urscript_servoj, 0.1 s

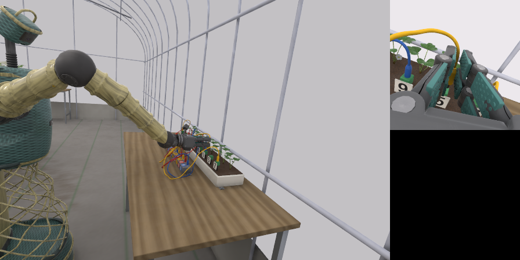R joints 125 45 23 96 -23 41 146, 985 -426 195, 100 3 -8, 4 -100 7, 10. Torso joints 565. Base. Camera 486 -1358 498, 40 89 -23, 92 -39 10
servoj([2.1893, 0.7827, 0.4048, 1.6787, -0.4083, 0.7172, 2.5428])
rq_move(233)
set_torso([0.565])
set_base([0.000, 0.000, 0.0000])

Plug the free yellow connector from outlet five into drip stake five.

servoj([2.0940, 0.7563, 0.4669, 1.6186, -0.3829, 0.8278, 2.5775])
rq_move(255)
set_base([0.000, 0.000, 0.0003])
